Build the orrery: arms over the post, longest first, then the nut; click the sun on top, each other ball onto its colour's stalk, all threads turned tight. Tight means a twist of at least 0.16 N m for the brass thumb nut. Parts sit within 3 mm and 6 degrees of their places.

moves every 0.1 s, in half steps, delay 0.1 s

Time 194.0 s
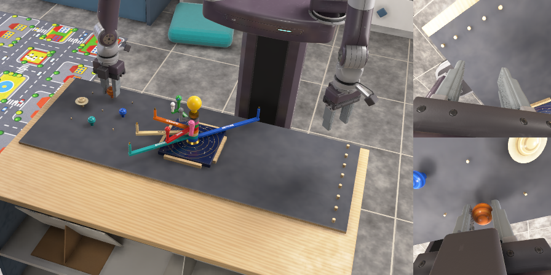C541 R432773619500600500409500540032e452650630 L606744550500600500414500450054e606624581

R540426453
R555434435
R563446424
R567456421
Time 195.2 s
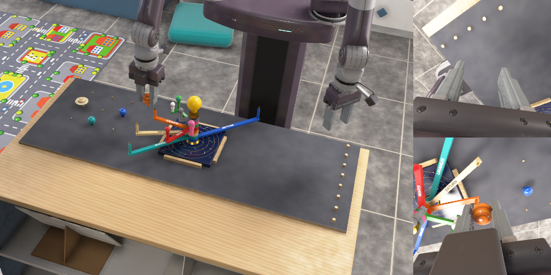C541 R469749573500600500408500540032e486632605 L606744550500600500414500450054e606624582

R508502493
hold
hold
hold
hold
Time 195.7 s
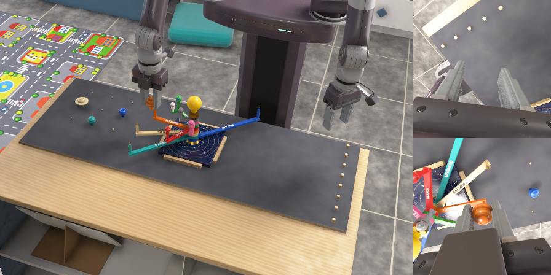C541 R470750572499600500408499540032e487633604 L606744550500600500414500450054e606624582

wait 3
R498498504
hold
R499498502
hold
hold
R507502517
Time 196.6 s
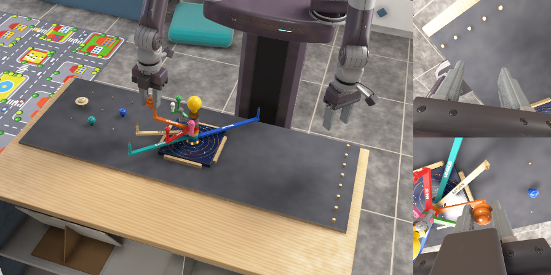C541 R470750572499600500408499540032e487633605 L606744550500600500414500450054e606624581

R513506528
R511510528
R507514519
R505516509
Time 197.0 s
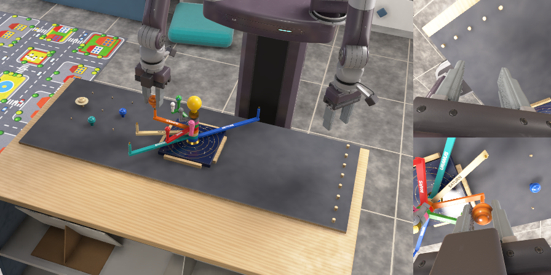C541 R472752577499600500408500540032e487633605 L606744550500600500414500450054e606624581

R503516504
hold
hold
hold
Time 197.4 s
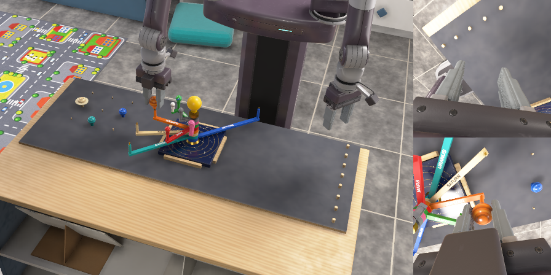C541 R472753577499600500408499540032e486634605 L606744550500600500414500450054e606624581

hold
R501510503
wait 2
R500506500
R500500500
R501498498
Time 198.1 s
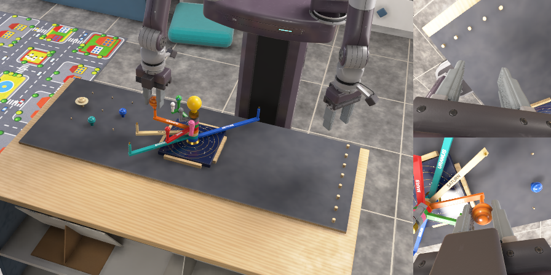C541 R472753577499600500408499540032e487634605 L606744550500600500414500450054e606624581

R502498501
R505498504
hold
R502500505
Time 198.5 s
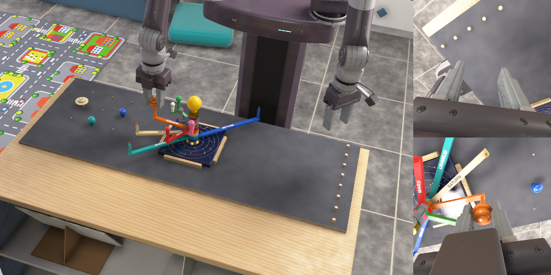C541 R472753577499600500408499540032e487633605 L606744550500600500414500449054e606624582

R499500506
R497500505
R496502503
hold
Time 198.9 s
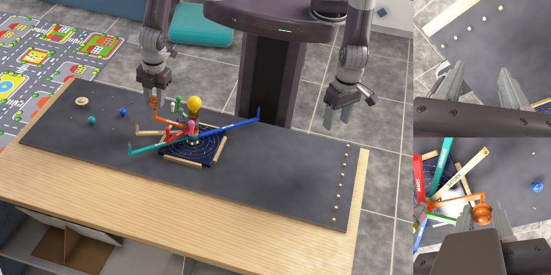C541 R472753578500600500408500540032e486633605 L606744550500600500414500449054e606624581

R496500500
hold
R498500499
R500502500
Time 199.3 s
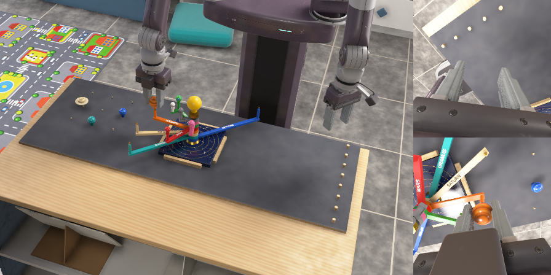C541 R472753577500600500408500540032e486634605 L606744550500600500414500449054e606624581

hold
R501502503
R501504503
hold
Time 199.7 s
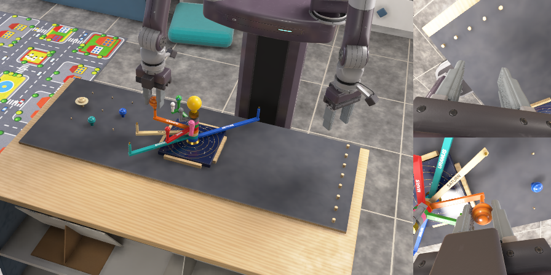C541 R472753577500600500408500540032e486634605 L606744550500600500414500450054e606624581

R499504502
hold
hold
R499504502
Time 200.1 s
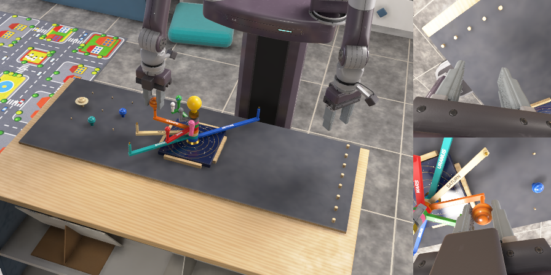C541 R472754577500600500408500540032e486634605 L606744550500600500414500450054e606624582

R499510502
R499512502
R501514503
R501516503
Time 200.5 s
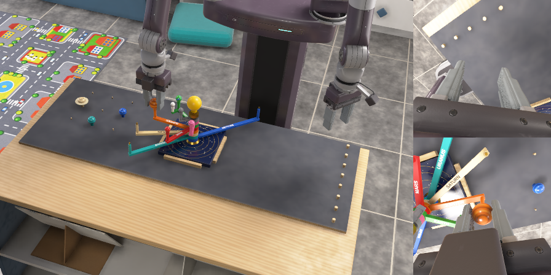C541 R472755577500600500408500540032e486635604 L606744550500600500414500450054e606624581

hold
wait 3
R499506502
R499500502500500500512
R499498502
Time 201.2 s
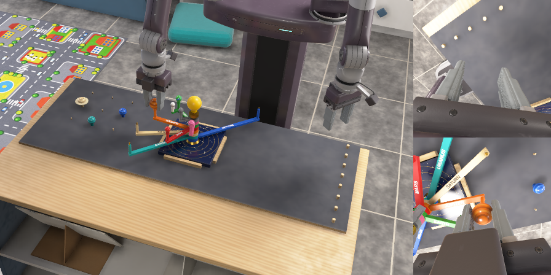C541 R472755577500600500408500540032e486635604 L606744550500600500414500450054e606624581

hold
hold
R501492503
R501472503
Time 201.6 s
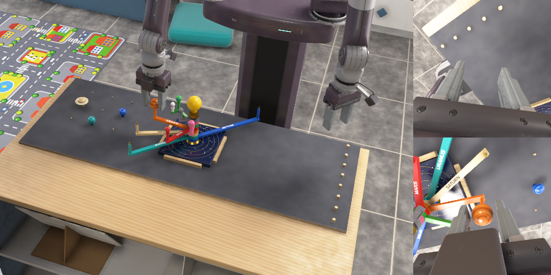C541 R472755577500600500409500540044e486635604 L606744550500600500414500450054e606624582

R499452502
R488446506
R474452512501500498504
R445478523
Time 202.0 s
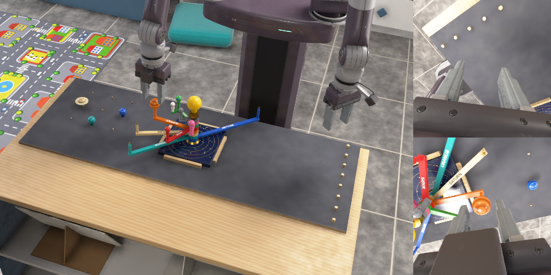C541 R470745578499600500408500540044e487627609 L606744550500600500414500450054e606624581

R418504532
R409524538
R409532538499500502504
R409534537499500502500
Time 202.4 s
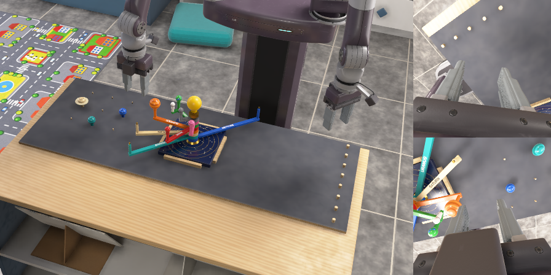C541 R453747584501600500409501540052e475632614 L606744550500600500414500450054e606624581

R409536537
R410536535
R409538537501500503504
R411538537
